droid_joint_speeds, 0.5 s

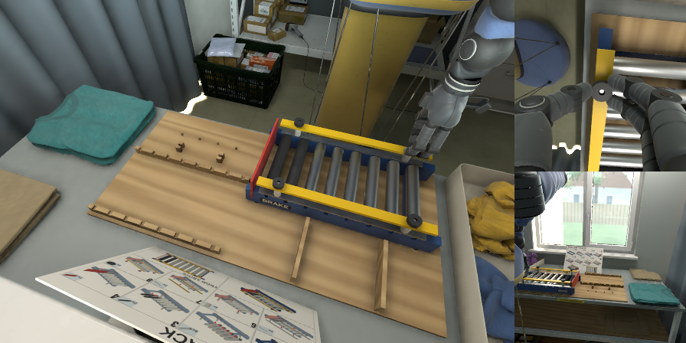R joints 113 -1 -136 119 -40 1 -157, 550 70 136, 0 0 -100, 100 -5 0, 19, tips 0 -22 176, 15 19 178, -15 20 178. Torso joints 824. Base. Camera 1105 -225 653, -57 -14 -81, -24 97 0

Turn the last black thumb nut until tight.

[-0.16, 0.14, 0.19, -0.02, -0.27, -0.05, 1.03, 0.99, 0.000, 0.023, -0.011, 0.000, -0.019, -0.009, 0.000, -0.020, -0.010, 0.002, 0.000, 0.000, 0.000]
